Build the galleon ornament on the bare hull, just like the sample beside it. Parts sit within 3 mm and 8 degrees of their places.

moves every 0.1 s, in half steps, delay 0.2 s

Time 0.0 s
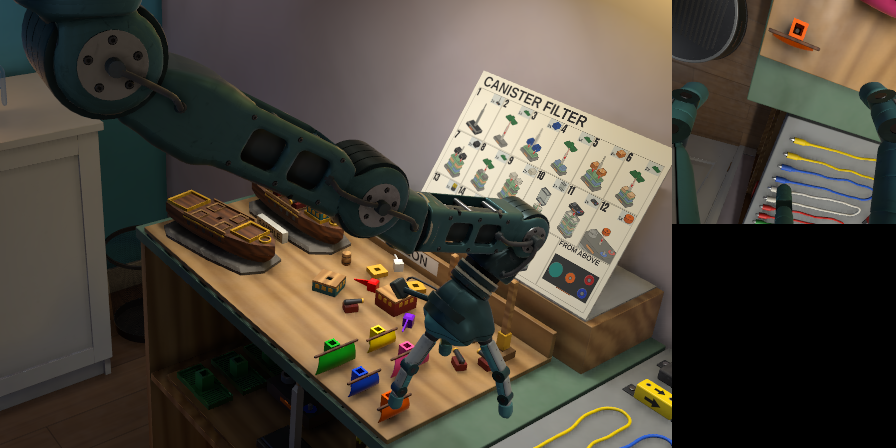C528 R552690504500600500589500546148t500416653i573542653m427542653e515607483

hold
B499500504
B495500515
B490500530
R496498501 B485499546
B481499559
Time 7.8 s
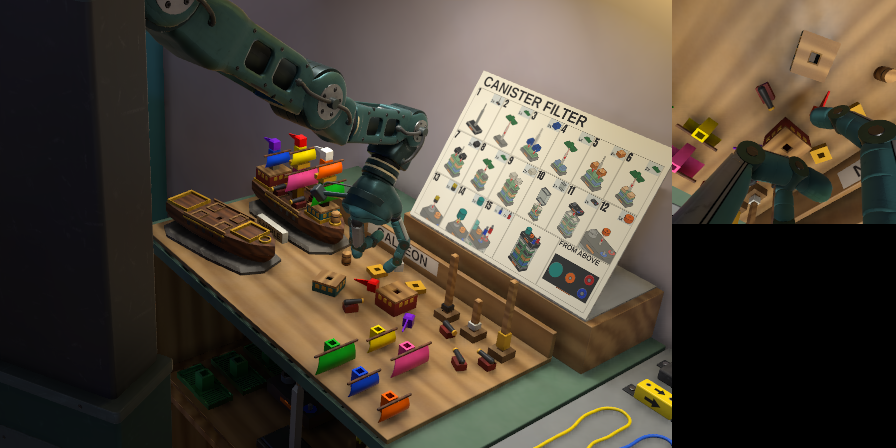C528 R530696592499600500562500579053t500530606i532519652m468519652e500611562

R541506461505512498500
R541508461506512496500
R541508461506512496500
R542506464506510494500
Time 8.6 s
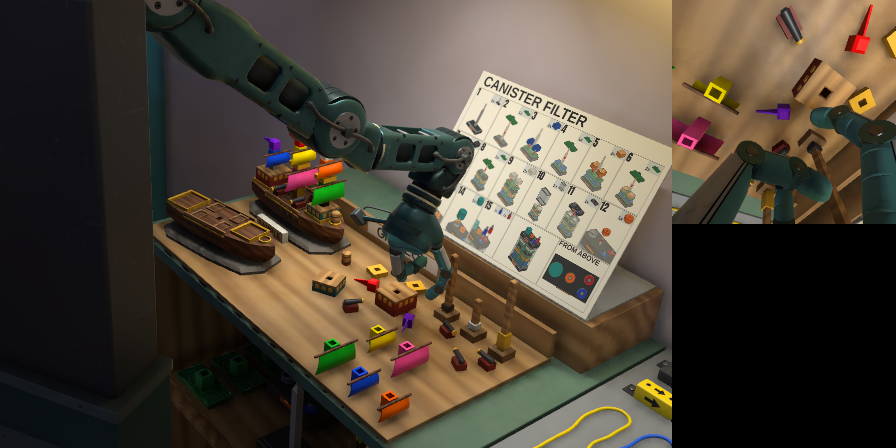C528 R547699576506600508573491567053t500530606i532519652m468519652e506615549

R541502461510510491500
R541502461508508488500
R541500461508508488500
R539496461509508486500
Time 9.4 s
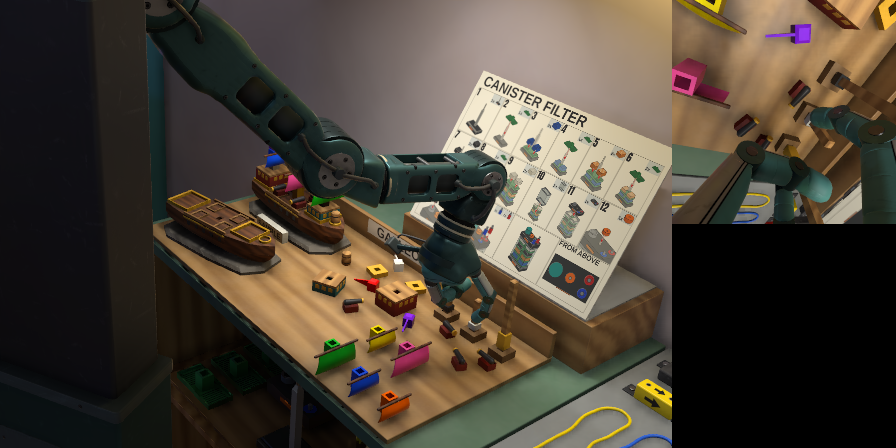C528 R563698562522596519578471556053t500530606i532519652m468519652e505623536

R532494458507506486500
R526504462505506487500
R518514472504504489500
R509514486
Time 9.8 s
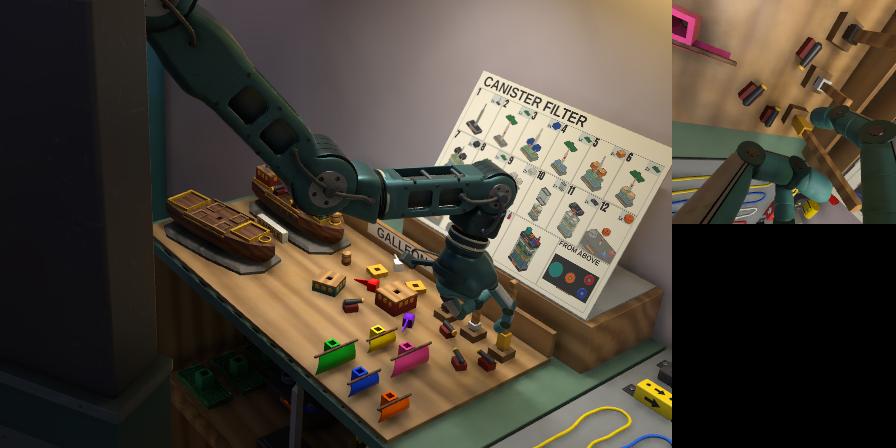C528 R570697553532592522577461551053t500530606i532519652m468519652e503626529

hold
hold
R500500500
hold
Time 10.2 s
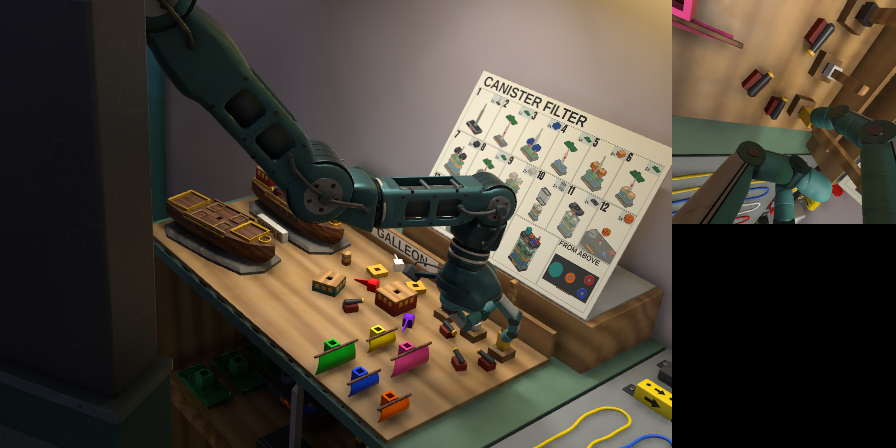C528 R572699550536590523576457550053t500530606i532519652m468519652e502627527

R500510500e500508500
R500522500e500522500
R500530500e500532500
R500524500e500526500
Re500512500
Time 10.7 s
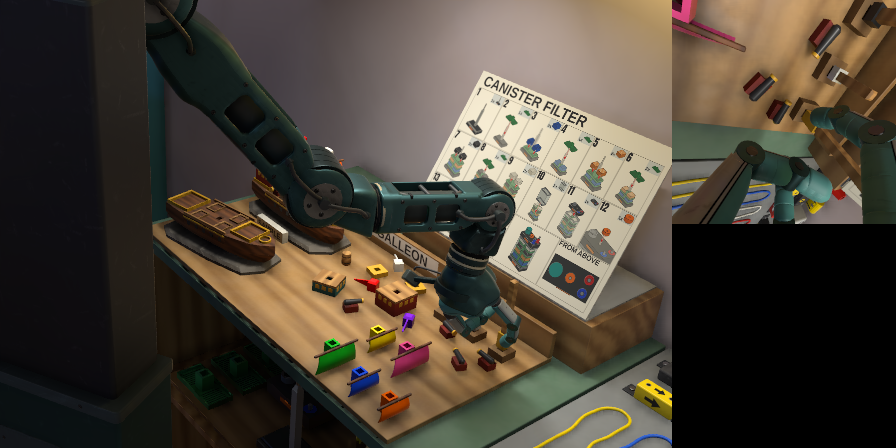C528 R572702550536590523576457549053t500530606i532519652m468519652e502629527

hold
hold
R500500500
hold
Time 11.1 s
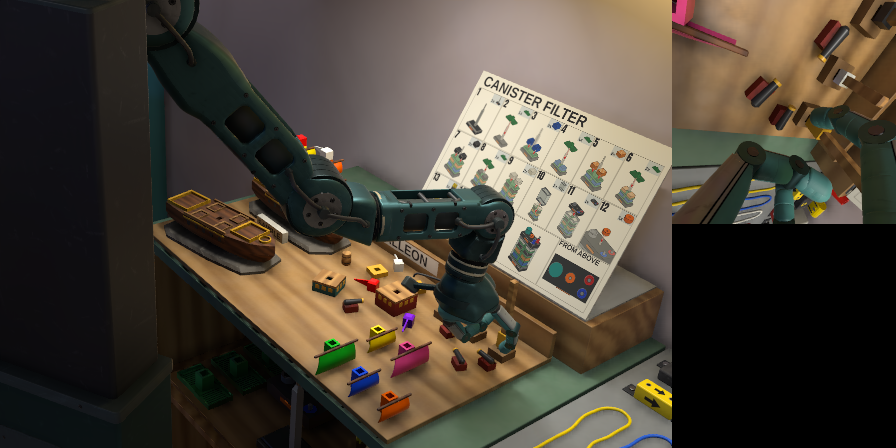C528 R572704550536591523576457550053t500530606i532519652m468519652e502633527

R502506501
R503526503
R503542503
R501550503
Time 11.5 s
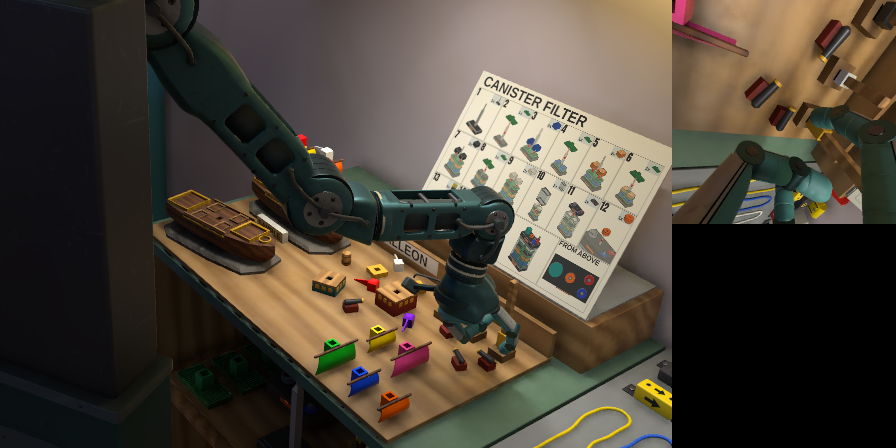C528 R572705550536590523576457550053t500530606i532519652m468519652e503632527

R502542501t500500499
R500524500
Rt500500501
R498500499t500500501
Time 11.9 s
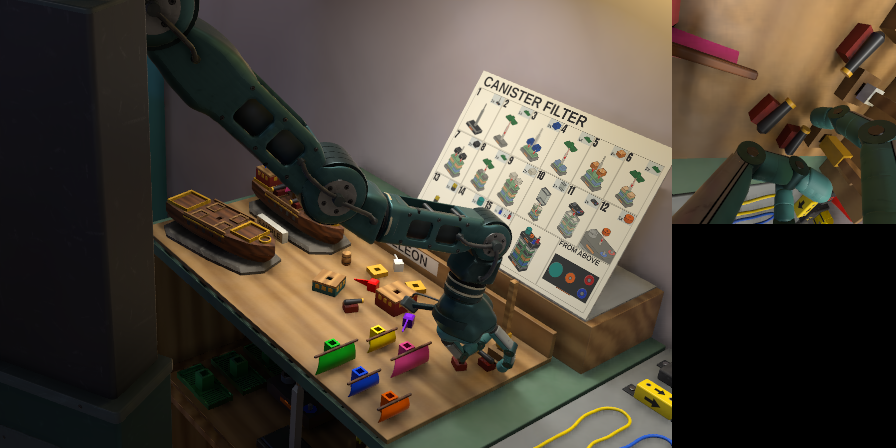C528 R572715551536591523576457550053t500530606i532519652m468519652e507628529

hold
hold
Rt500500499i496498500m504498500
Ri498499501m502499501
Ri494497498m506497498
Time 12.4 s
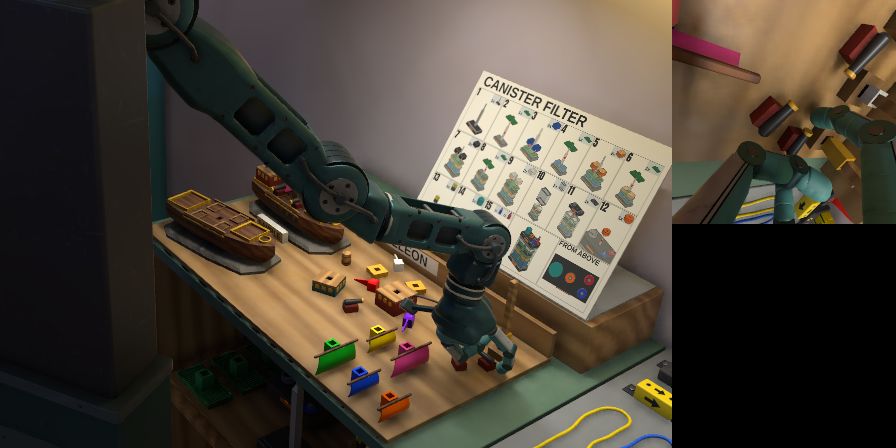C528 R572715551536590523576457550053t500530607i532519652m468519652e507628529

Rt500500501i494497498m506497498
Ri494497498m506497498
Ri494497498m506497498
Ri494497498m506497498
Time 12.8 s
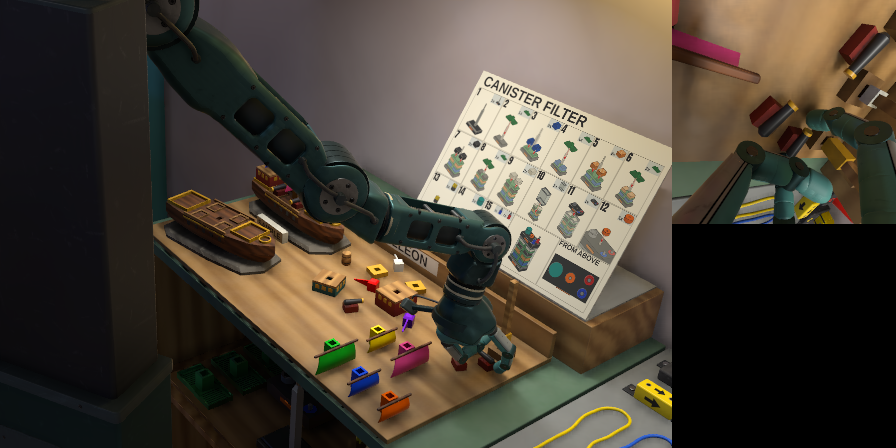C528 R572715551536590523576457550044t500530606i526515651m474515651e507628529

Rt500500499i494497498m506497498
hold
hold
R499474502
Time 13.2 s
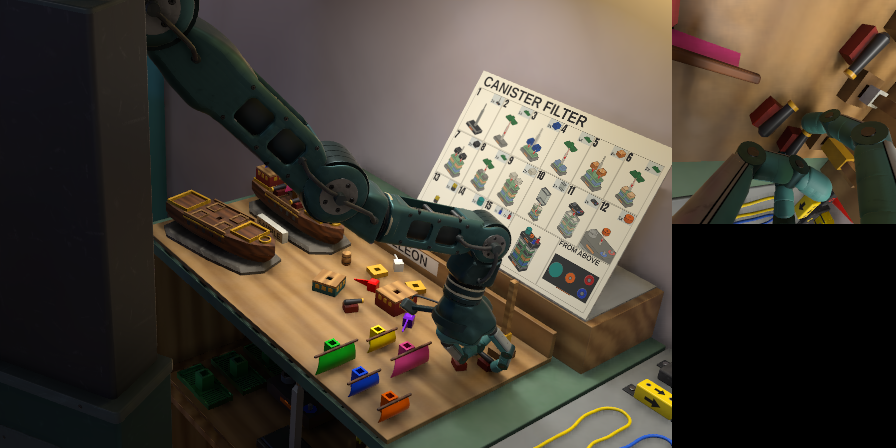C528 R572715551536591523576457550040t500530607i524514650m476514650e507628529

R494452504501498498500
R472446520501488492500t500500501
R448456535499480485500
R425464550498472480500
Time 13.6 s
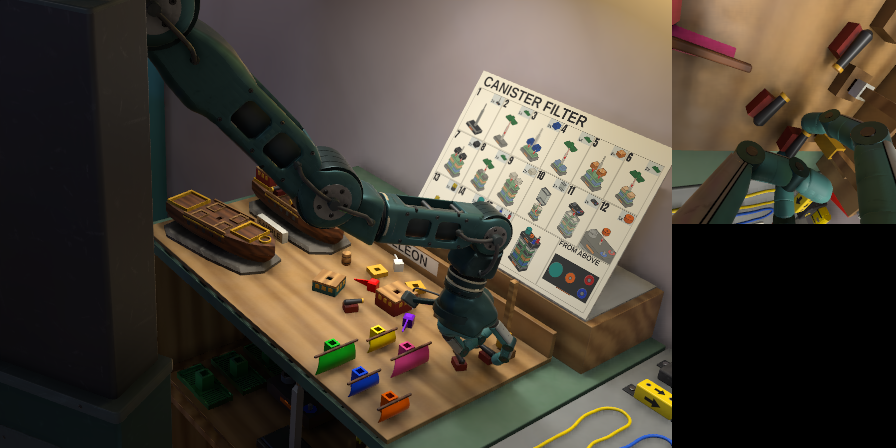C528 R572710551536590523575457550040t500530606i524514650m476514650e504631528

R409474561500464477500
R397484570500458477500
R392488575501456479500
R391488576502456482500
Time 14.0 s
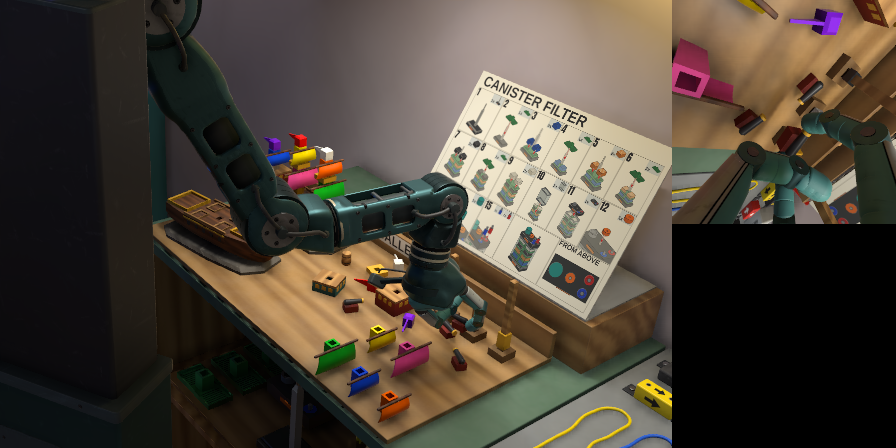C528 R559702560542586530559449562040t500530607i524514650m476514650e485642527

R392488574501456484500
R393486575502454488500
R396486574502454494500
R395486576501454496500
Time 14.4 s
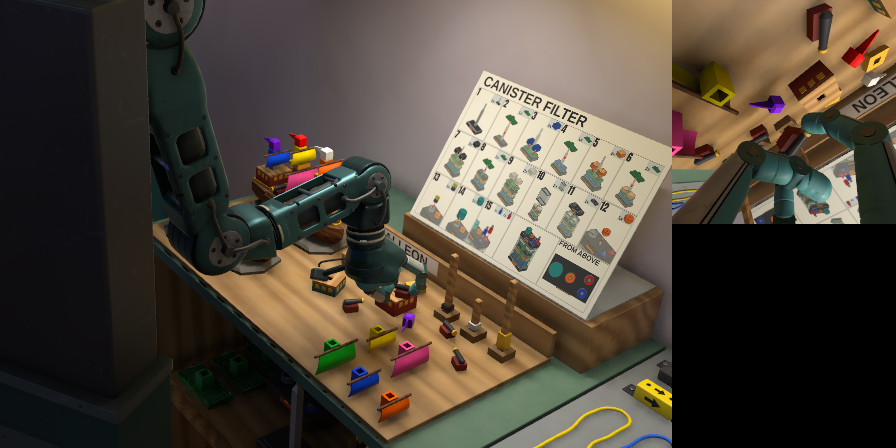C528 R537699576542580543530443576040t500530607i524514650m476514650e466648523

R396488574500452500500
R398486575499452502500
R398486575499452504500
R397486578496452505500
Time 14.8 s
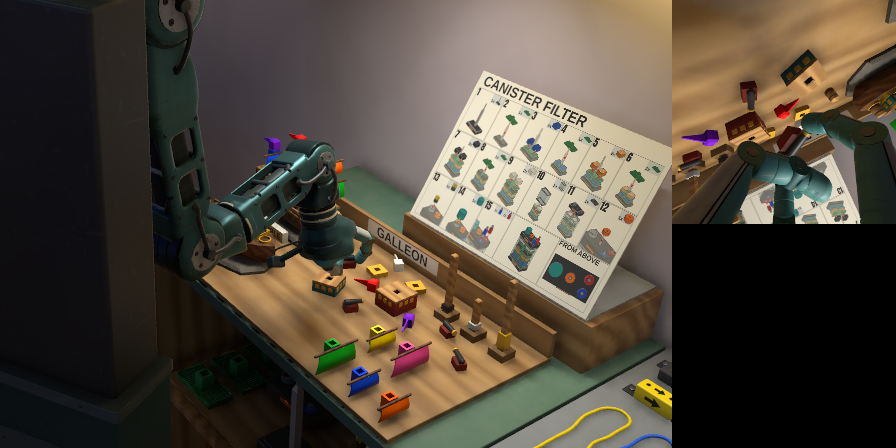C528 R515696592529578555502442581040t500530607i524514650m476514650e459650522

R397486576494450506500
R397486576489450507500
R397488576487450508500
R397490578487450508500
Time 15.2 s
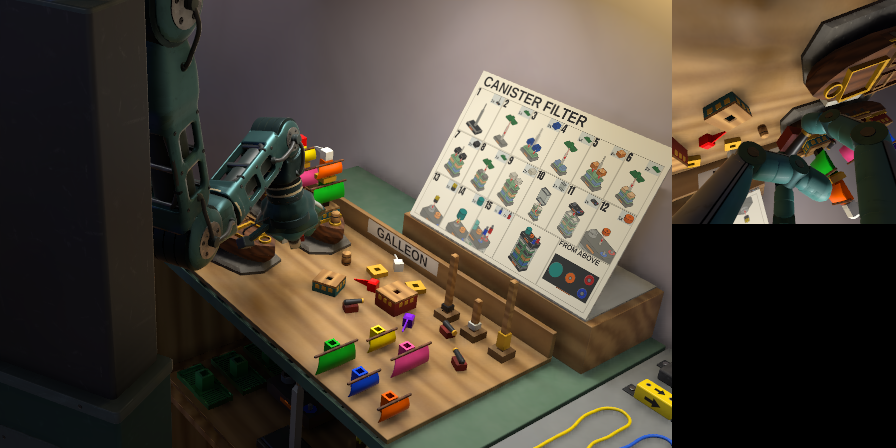C528 R493694607507580559476444579040t500530607i524514650m476514650e459649528

R396494580485450507500
R397496578481450506500
R399498577479450505500
R413504567480456504500
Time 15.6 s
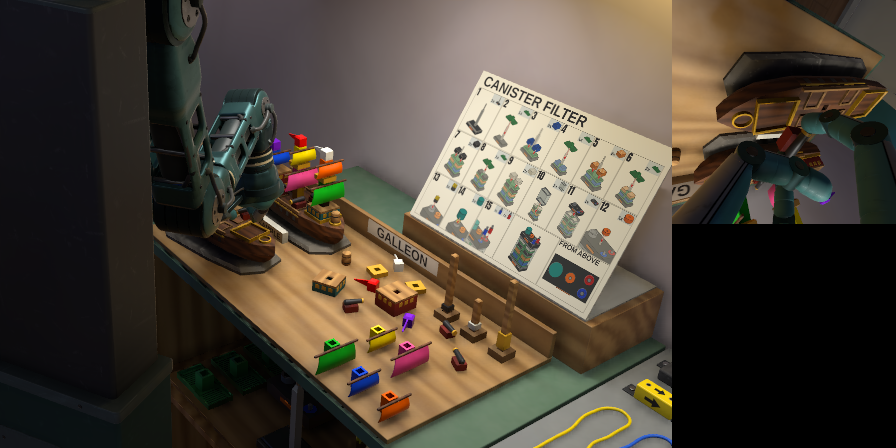C528 R471692623484586549451450572040t500530607i524514650m476514650e459644544

R439520547486470504500
R469528523493484502500
R489520507497494501500
hold
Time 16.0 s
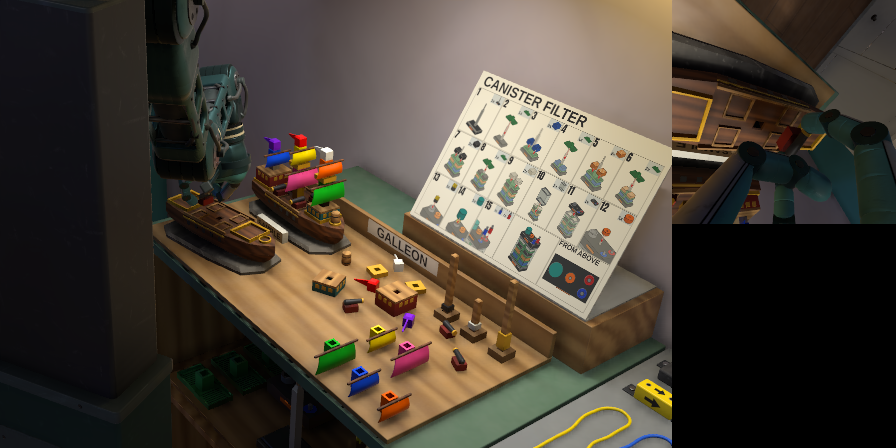C528 R452695636469591528432458560040t500530607i524514650m476514650e455632565

hold
hold
R500512500499500502500
R500522500
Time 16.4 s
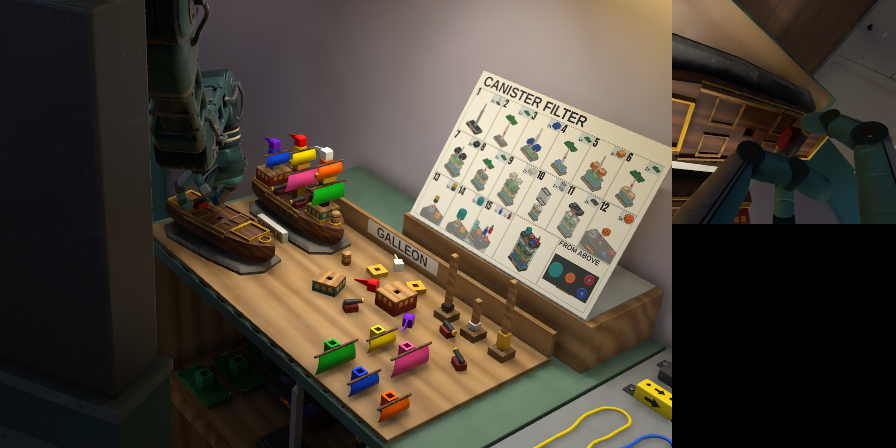C528 R451696637468591528431458559040t500530607i524514650m476514650e454632565

R500524500
R502518501
hold
hold
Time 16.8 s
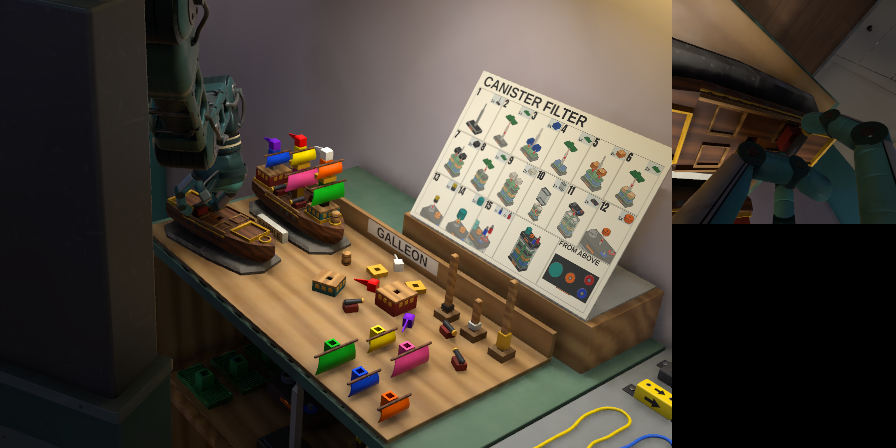C528 R451699637467591527431458559040t500530607i524514650m476514650e455631566

hold
R500502500i503502500m497502500
Rt500499499i502501499m498501499
Ri502501499m498501499
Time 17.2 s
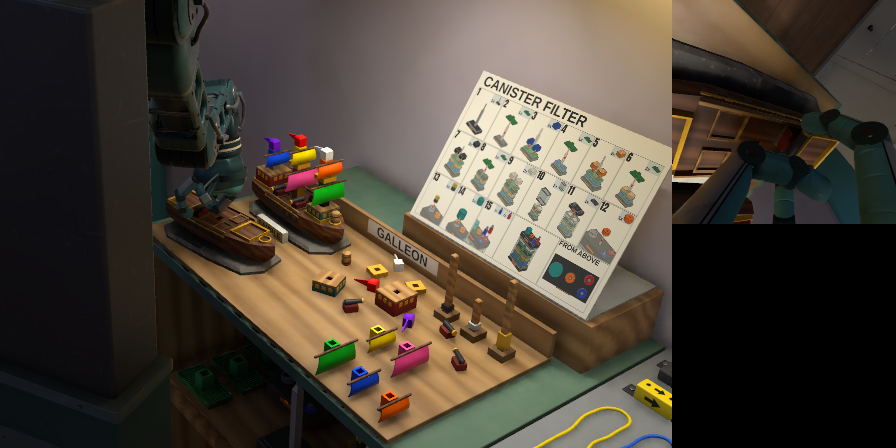C528 R451700637467591527431457559040t500530607i524514650m476514650e455631566

Ri503502499m497502499
Ri504502500m496502500
Rt500500501i504502502m496502502
Ri501501501m499501501
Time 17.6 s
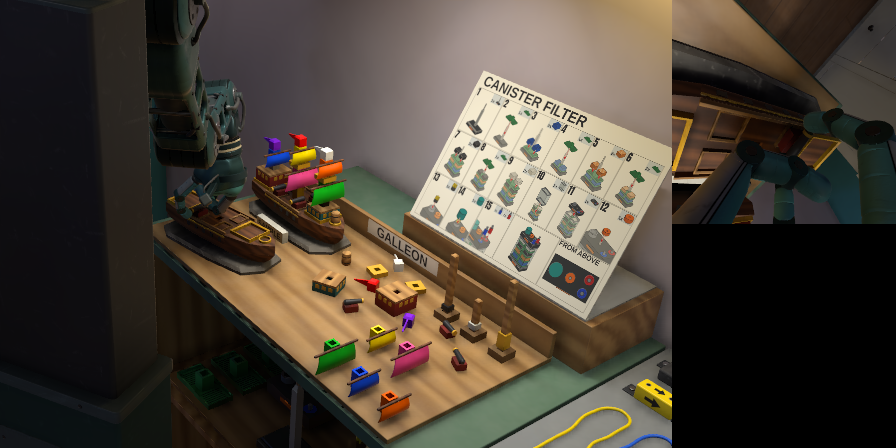C528 R451701637468591527431458559044t500529606i527516649m473515649e455631566

Ri500500501m500500501
Rt500500499i500500501m500500501
hold
hold
R500478500t500500501i501500501m500500501
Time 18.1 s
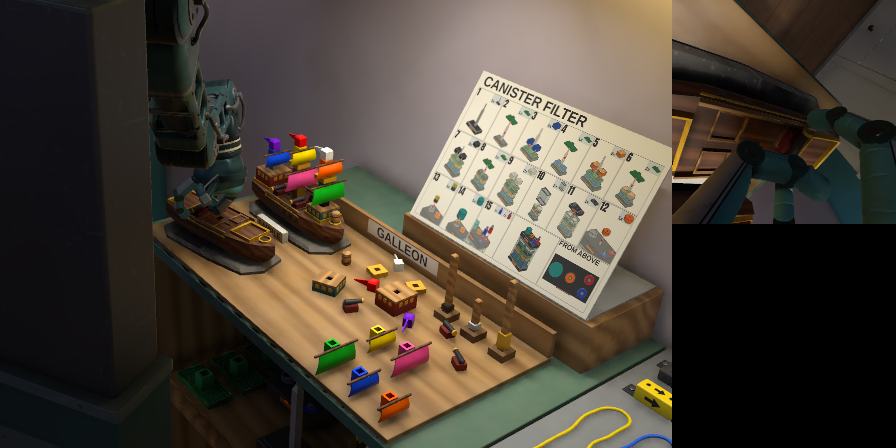C528 R451701637468591527431458559048t500529606i529517651m471517651e455631566

R504456499498498499500m499500501
R525438496501484492500
R551434492503468484500
R580444488506452477500t500500499
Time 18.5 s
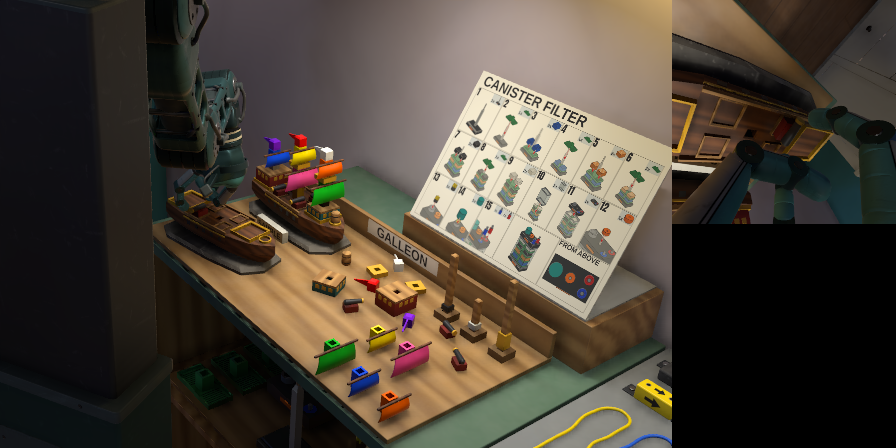C528 R452695637468591526430458558049t500529607i530518652m470517652e455631566

R600458486507438473500
R610470483506432470500
R612470484504430470500
R612470484502428471500t500500501
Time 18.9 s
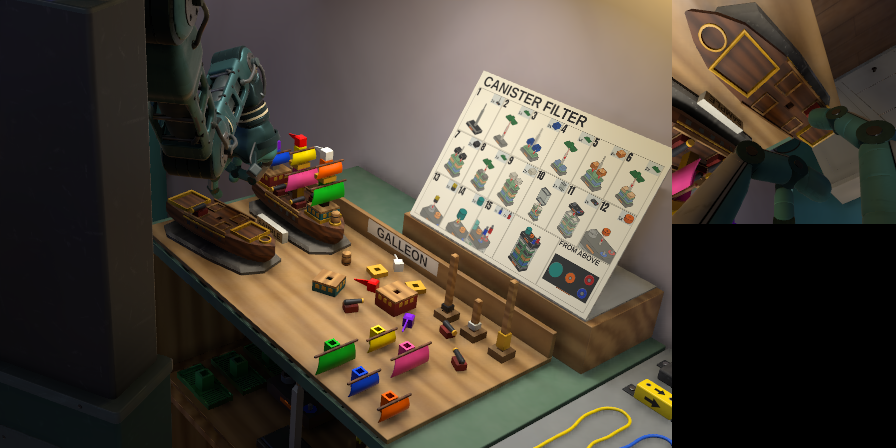C528 R469684634475595520409470527050t500529606i531518652m470517652e458633563

R611468486499428472500
R612468484498428474500
R610472483495428477500t500500499
R608482482495428479500
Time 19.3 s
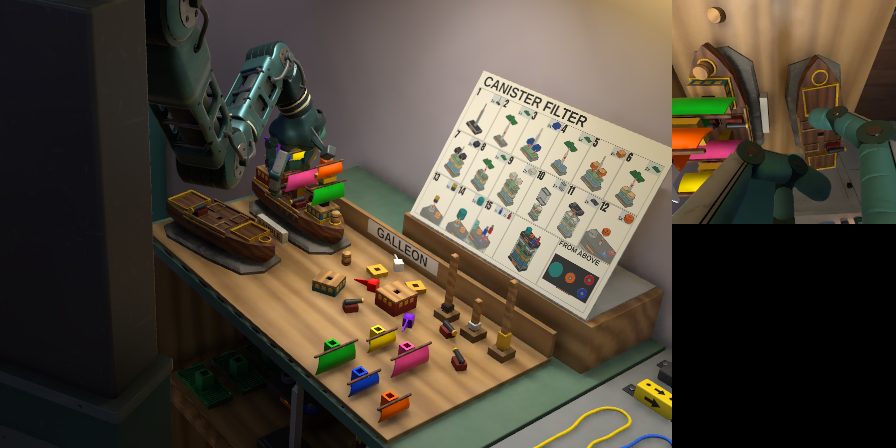C528 R495677630487599510404491472049t500529607i531518652m470517652e467635559

R601500484492432480500
R578542489494448485500t500500501
R551584492495464490500t500500501
R527610495498480495500
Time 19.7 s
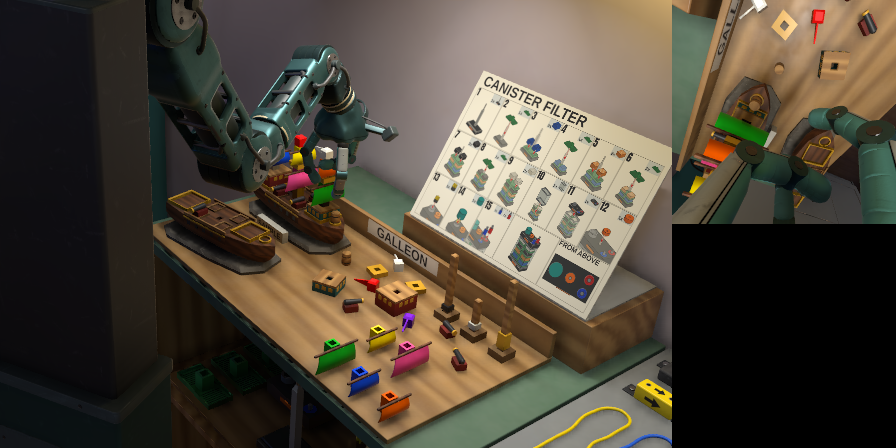C528 R516678627497600502426499433050t500529606i531518652m470517652e475634557

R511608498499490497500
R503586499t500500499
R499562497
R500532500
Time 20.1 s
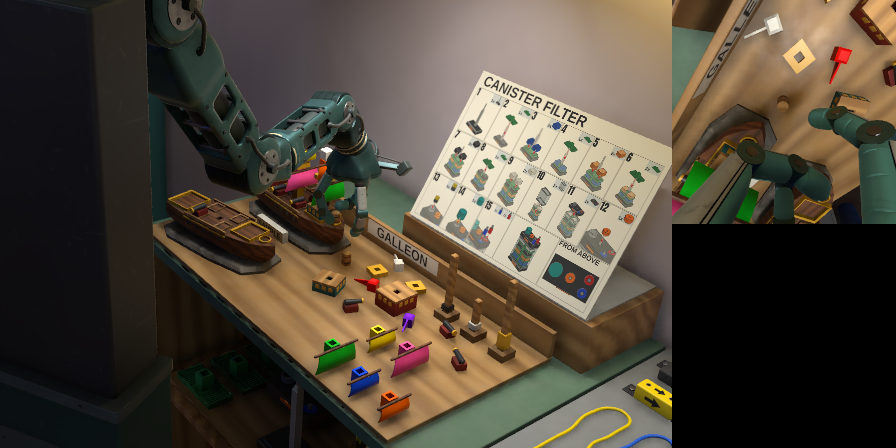C528 R520698627499600500433499426050t500529607i530518652m470517652e476634556

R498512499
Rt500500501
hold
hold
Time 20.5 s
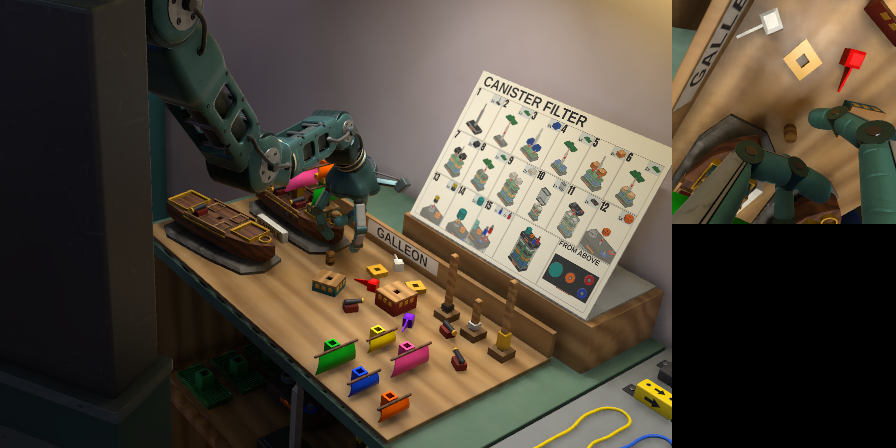C528 R520702627500600500433500426050t500529606i531518652m470517652e477634556

R500476500t500489519i490494500m510494500
R498448499500504500500t500451543
R485414499503518499500t500450542
R472394496507534498500t500463525
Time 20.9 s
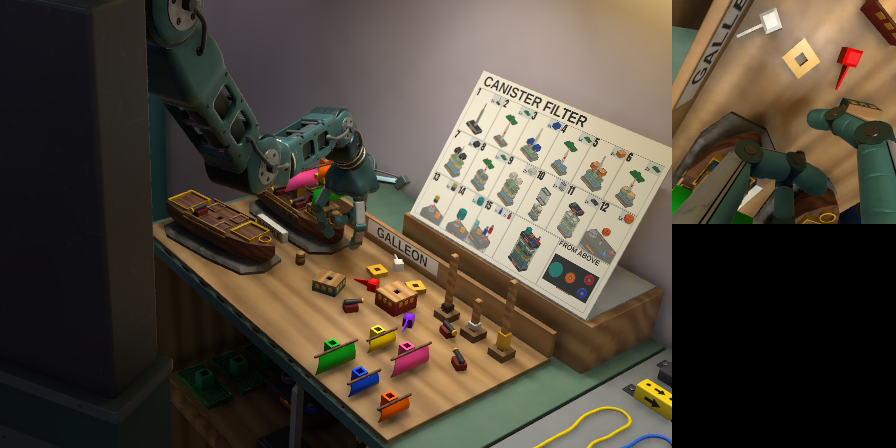C528 R520699627500600500432500426041t500524617i527515653m474515653e476634556

R465382496510544497500t500485507
R463400496509550499500
R459478496509556499500
R455564495510560501500t500498501
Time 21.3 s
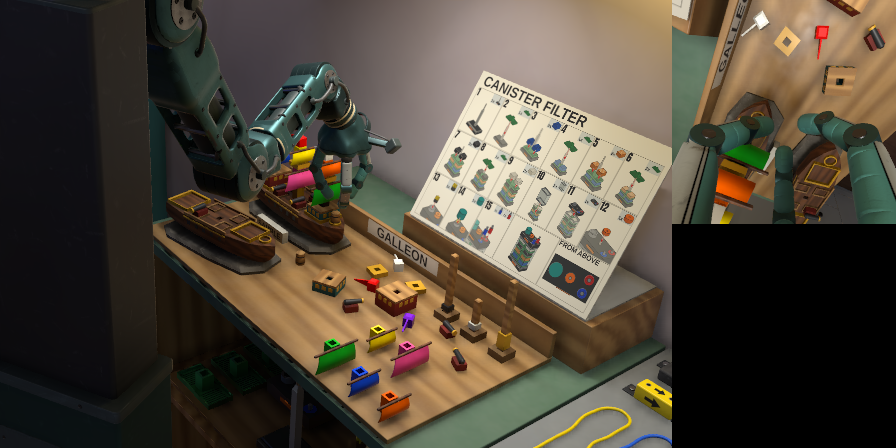C528 R514678626502600506417505444028t500480652i521512652m480512652e472636554

R460616494510554501500
R472618496508542501500
R484598499504522499500t500499500
R492568499502508501500
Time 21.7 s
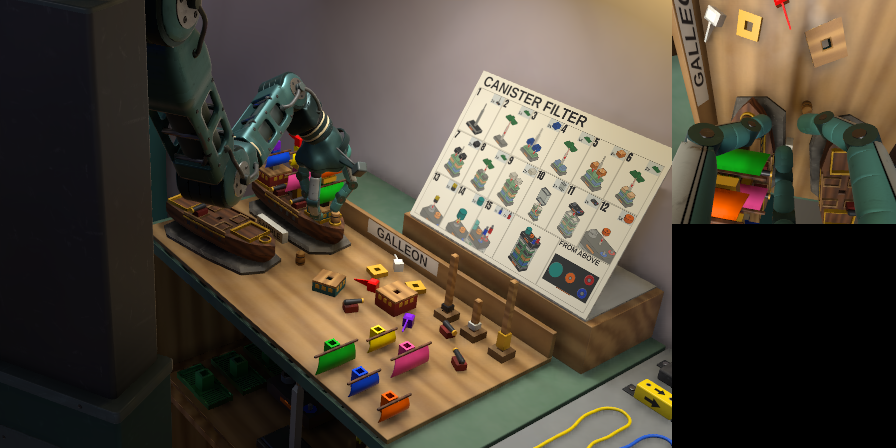C528 R506693625505599512402507483030t500477653i520512652m480512652e465639552

R498536499
hold
hold
hold
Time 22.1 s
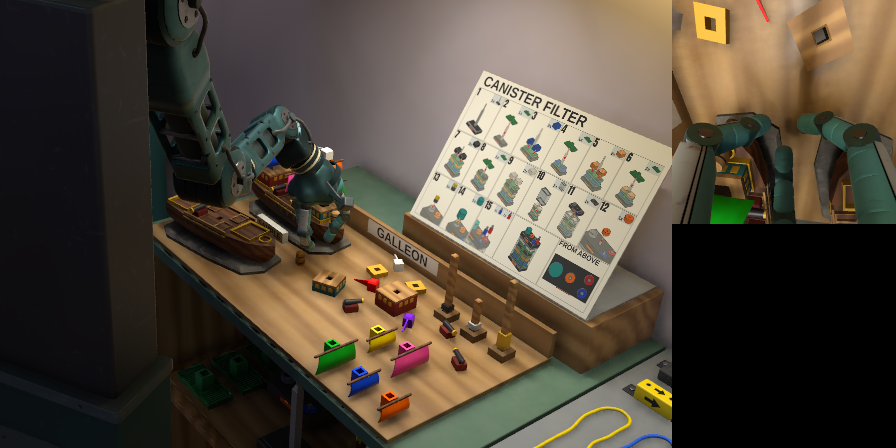C528 R505703625505599512401507487030t500477652i520512652m480512652e465639553

R485484499500502511500
R471476498499502521500
R471490498497502520500
R479514499497500514500
